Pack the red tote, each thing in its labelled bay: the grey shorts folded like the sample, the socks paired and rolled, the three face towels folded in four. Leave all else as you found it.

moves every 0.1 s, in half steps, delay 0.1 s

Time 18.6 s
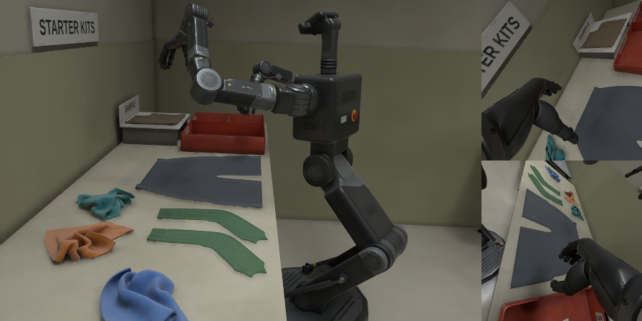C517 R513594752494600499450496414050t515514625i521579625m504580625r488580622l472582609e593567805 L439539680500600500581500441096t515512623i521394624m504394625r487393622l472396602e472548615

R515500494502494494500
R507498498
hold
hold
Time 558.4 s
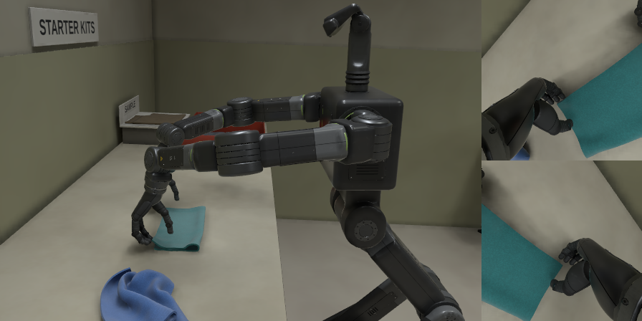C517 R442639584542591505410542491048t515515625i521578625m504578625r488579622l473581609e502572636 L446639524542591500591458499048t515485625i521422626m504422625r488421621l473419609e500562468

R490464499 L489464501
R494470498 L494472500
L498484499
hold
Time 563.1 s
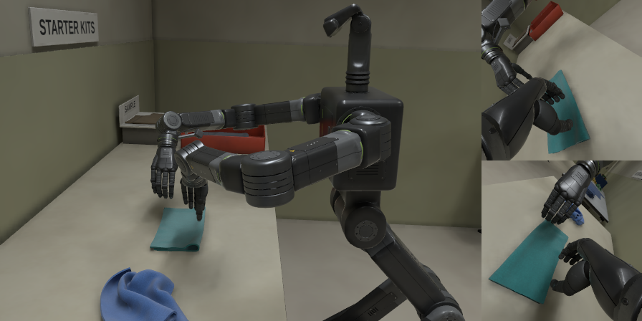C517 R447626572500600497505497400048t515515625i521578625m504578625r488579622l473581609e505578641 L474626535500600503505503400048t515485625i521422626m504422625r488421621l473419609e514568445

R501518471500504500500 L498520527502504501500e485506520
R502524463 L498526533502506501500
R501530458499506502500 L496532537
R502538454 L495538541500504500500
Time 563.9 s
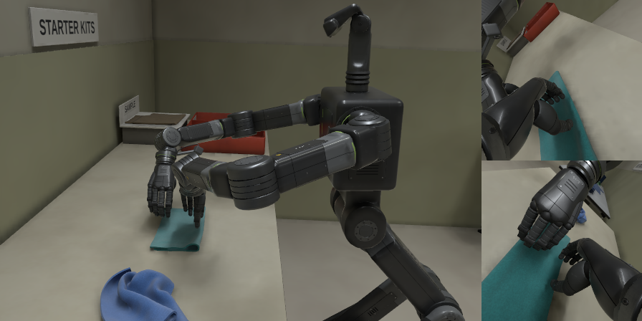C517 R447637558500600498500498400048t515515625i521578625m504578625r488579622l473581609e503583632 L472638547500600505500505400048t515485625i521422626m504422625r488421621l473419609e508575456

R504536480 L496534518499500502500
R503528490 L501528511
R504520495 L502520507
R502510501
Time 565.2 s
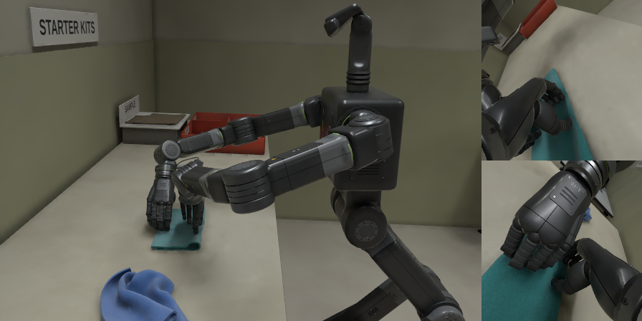C517 R447645554500600498499498400040t515518625i521573625m504573625r488574622l473576609e503587626 L470645552500600502500502400042t514483624i521426625m504426625r488426621l473423609e506579462

Rt500505500i500495500m500496501r500495500l500496500 Lt500496500i500504500m500504500r500505500l500504500
Rt500505500i500495500m500496501r500495500l500496500 Lt500496500i500504500m500504500r500505500l500504500
Rt500506500i500495500m500495500r500495500l500496500 Lt500496500i500504500m500504500r500505500l500504500
Rt500506500i500494500m500495500r500495500l500495500 Lt501495500i500504500m500504500r500505500l500505500
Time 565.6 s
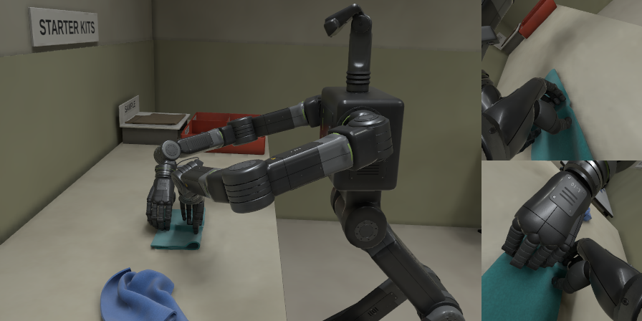C517 R447645553500600498500498400032t515521625i521568626m504568626r488567622l473571609e503587627 L470645552500600502500502400035t514480624i521430625m504431625r488433621l473428609e506579462

Rt500507500i500494500m500495500r500495500l500495500 Li500504500m500504500r500505500l500505500
Rt500507500i500494500m500495500r500495500l500495500 Lt501495500i500504500m500504500r500505500l500505500
Rt500507499i500493499m500495500r500495500l500494500 Lt500495500i500504500m500504500r500505500l500505500
Rt500507499i500493499m500495500r500495500l500495500 Lt500495500i500504500m500504500r500505500l500505500
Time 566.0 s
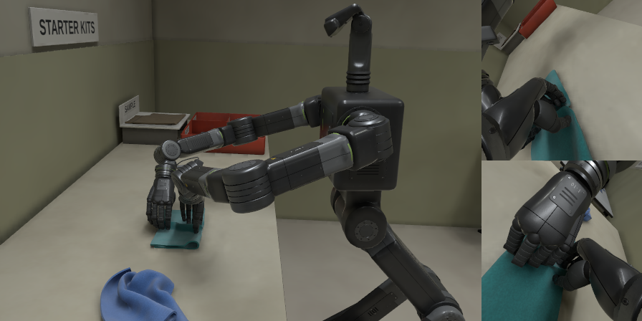C517 R447645553500600498500498400021t515526625i521563626m504562625r488561622l473566609e503587627 L470645552500600502500502400028t515477624i521434625m504434625r488438622l473434609e506579462

Rt500507499i500494499m500495500r500495500l500494500 Lt500495500i500504500m500504500r500505500l500505500
Ri500495500m500495500r500495500l500494500 Lt500495500i500504500m500504500r500505500l500505500
Rt500504500i500495500m500495500r500495500l500494500 Lt501494500i500505500m500504500r500505500l500505500
R504506501500500500500t500502500i500494500m500494500r500494500l500494500 Lt501494500i500505500m500504500r500505500l500505500
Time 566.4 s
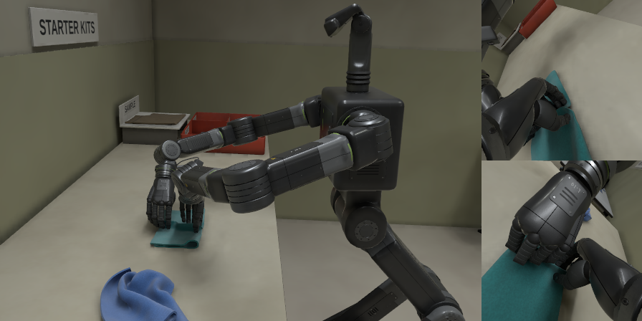C517 R447645553500600498500498400012t515530625i521557626m504557626r488554622l473557610e503587627 L470645552500600502500502400019t514472625i521438625m504439625r488445622l473441609e506579462

Rt500502499i500493499m500494499r500494500l500494500 Lt501493500i500505500m500504500r500505500l500505500
Ri500492498m500493499r500495500l500494500 Lt501493500i500506500m500505501r500506500l500505500
Rm500493499 Lt500497499i500507499m500505500l500506500
Ri499498499m500494499 Li500508499m500506500
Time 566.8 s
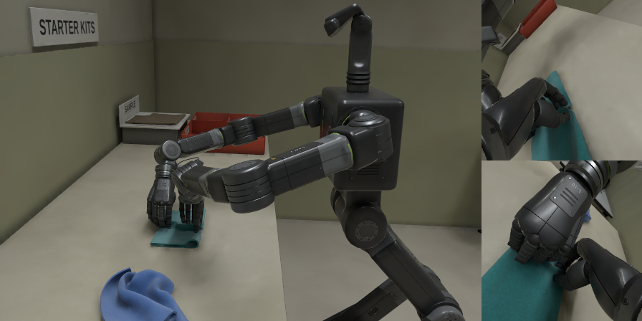C517 R447645553500600497499497400010t515527625i522552626m504552626r487548622l472550610e503588627 L470645552500600502500502400012t515470626i521442626m504443626r487450623l473447610e506579462

Rt501514497i499495498m500498498 Li500506499m500507499
Rt502522494i498491496m500496496 Li500502499m500507499
Rt502528491i498487495m500494496 Lm500507499
R501506504 Lt501487497i500507498m501503498
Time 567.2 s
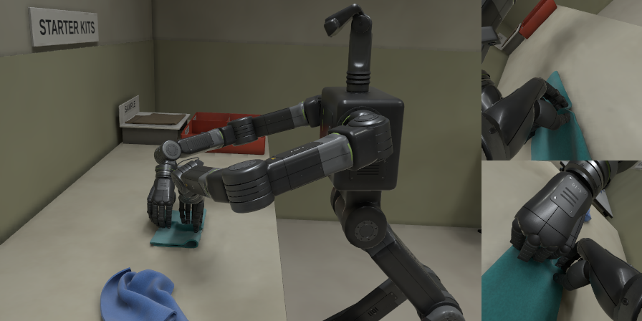C517 R447645553500600498499498400007t515530625i521551625m504552625r487547622l473549610e504588627 L470645552500600502500502400010t514472625i521445626m504448626r487452622l473451610e505579462

Lt502479494i499512496m501504496
Ri500487495 Lt503473491i499515495m501506496
Rt503525492i501486495m502492497
hold
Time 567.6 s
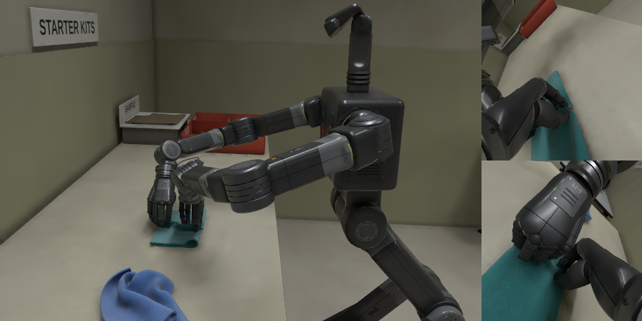C517 R448645553500600497500497400006t514531625i519551626m503552626r487547622l473549610e504588627 L470645552500600502500502400006t514469625i521448626m504448625r487452623l473451610e505579462

Rt503526491 Lt503475492m500507497
Rt502528491i497487495m500491496
R503506503 L505506497t503474491i498514494
R503500503m500491496 L505500497m501508497e499492497
R503492503t501528490m501491496 L503492497i499515494
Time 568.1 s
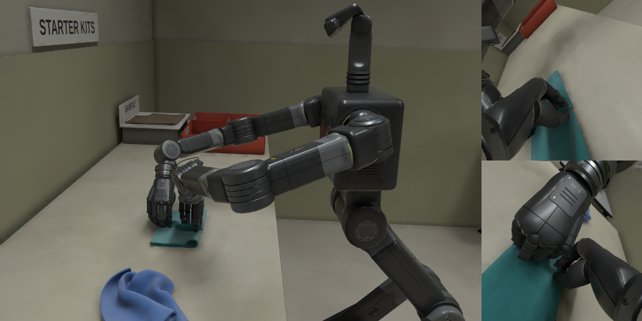C517 R447645553500600497499497400005t516530625i525549625m504551626r487547622l473549610e503588627 L470645552500600502500502400005t514468625i521448626m503449626r487452623l473451610e506579462

R503480503m501490496 L503482497
R503468503e497480510 L504470499500500500500m501508496
R501456503e495474509 L504458499t503474491
R502448501t501528490e493472508 L504448501
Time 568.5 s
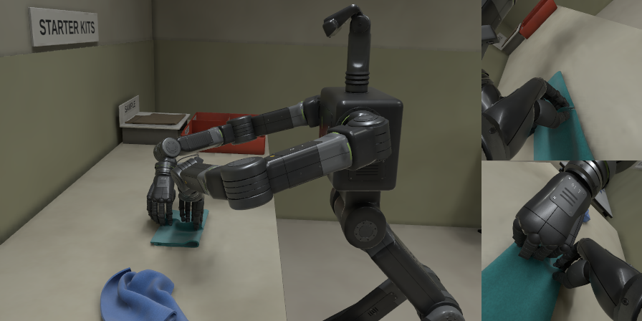C517 R447642553500600498499498400004t517531626i525549625m505551627r488547622l473549610e503586628 L470643551500600502500502400004t515468625i523449626m504449626r487452623l473451610e505576461

R502442501e495472509 L502442501
R503438499 L502438501
R504436499 L503436499m500509496
R508436496500498500500 L508438496
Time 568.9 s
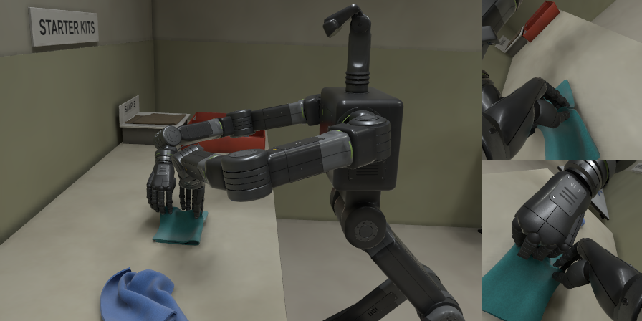C517 R447632553500600498499498400004t517531626i525549625m504551627r488547622l473549610e502580630 L471632551500600502500502400004t515467625i523448626m504449626r487452623l473451610e505571460

R510436495 L512438495498498499500
R511438491502498501500 L513438494i496515494e504462489
R514440488503498499500 L515438492t503474491
R517438487 L516438490500498500500
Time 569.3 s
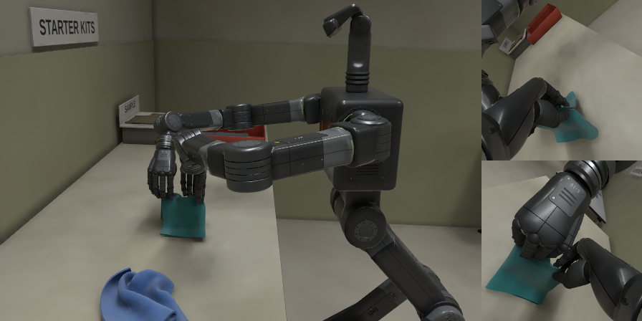C517 R449621552500600498500498400004t517531626i525549625m504551627r488547622l473549610e501575631 L472621551500600501501501400003t514467625i521448626m503450626r487452622l473451609e505565458

R518440485500498500500 L516440490i502516494
R517440487502498501500e494466498 L516440490500496500500
R517440487502496501500e495462496 L516438490m502509496
R517438487 L518440491498498499500t503473490
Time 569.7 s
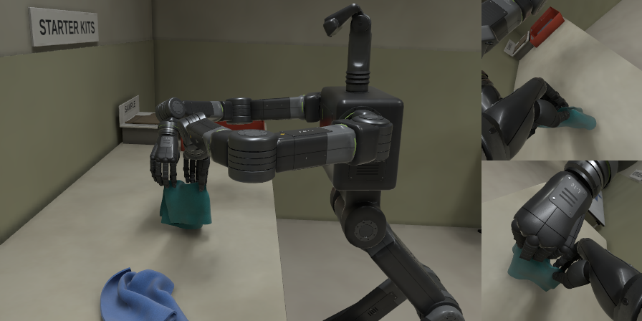C517 R451609550500600499501499400004t517531626i525549625m504551627r488547622l473549610e500569631 L474610549500600502502502400002t515467625i522449626m503451626r487453622l473451609e507559455

R519438487 L518440489498498499500
R519442487500498500500 L518442489498498499500e510466489
R519446487500496500500 L518446489
R517452487 L516450490500498500500
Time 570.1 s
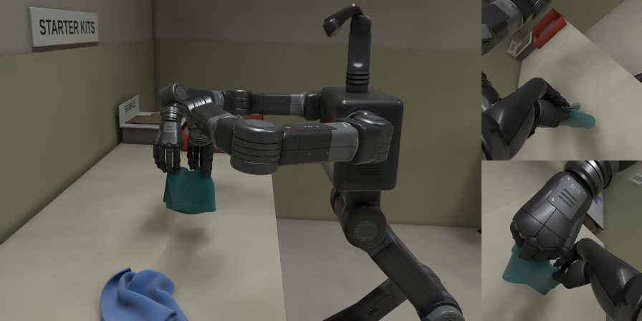C517 R454598547500600500503500400004t517531626i525549625m504550627r488547622l473549610e499563630 L478599546500600501504501400002t515467625i523450626m503451626r487453622l473451609e509553452

R514458488 L515458492
R513466492 L513464494498498499500
R511474493501498498500 L511474497
R508482496 L509482499
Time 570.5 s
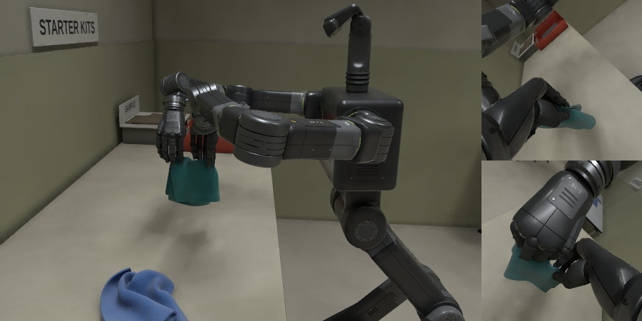C517 R457590545500600500504500400004t517531626i525549625m504550627r488547622l473549610e499559628 L480590545500600501505501400002t515467625i523450626m503451626r487453622l473451609e511549450

R504488499 L504490499i496515494
R504494501
hold
hold
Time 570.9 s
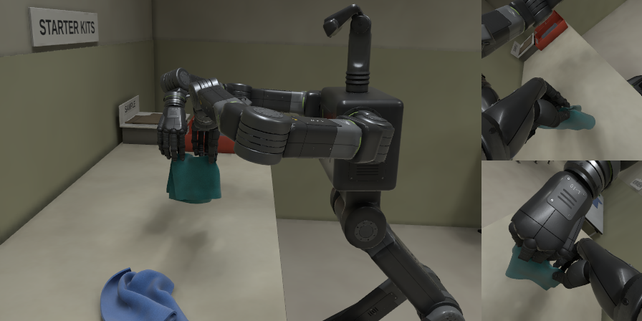C517 R458588544500600500505500400004t517531626i525549625m504550627r488547622l473549610e499558628 L481588544500600500505500400001t515467625i525451625m503451626r487453622l473451609e511548450

hold
hold
R501498503
L501498503
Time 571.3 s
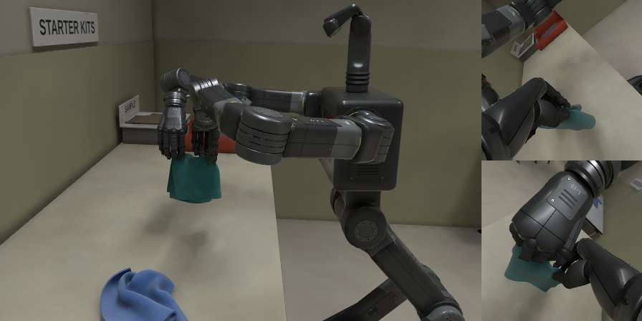C517 R458588544500600500505500400004t517531626i525549625m504550627r488547622l473549610e499558628 L481588544500600500505500400001t515467625i525451625m503451626r487453622l473451609e511548450

hold
hold
hold
hold
